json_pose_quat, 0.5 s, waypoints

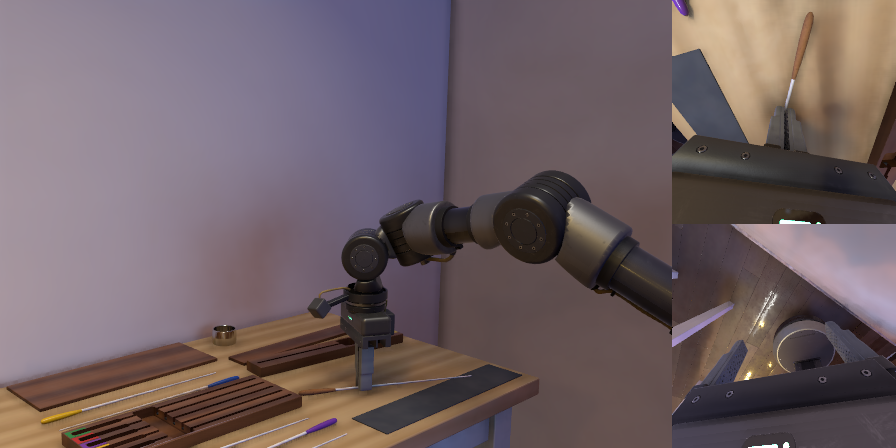R 532 61 32, 0 0 -100, 0 -100 0, 110. L 426 765 14, 0 0 -100, 95 32 0, 3. Camera -728 793 462, 99 2 -17, 2 -100 1
{"right": {"position": [0.532, 0.061, 0.032], "rotation": [0.001, 1.000, 0.000, 0.000], "gripper": 0.110}, "left": {"position": [0.426, 0.765, 0.014], "rotation": [0.001, 0.584, 0.812, -0.001], "gripper": 0.003}}

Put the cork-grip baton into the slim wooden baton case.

{"left": {"position": [0.429, 0.766, 0.032], "gripper": 0.000}}
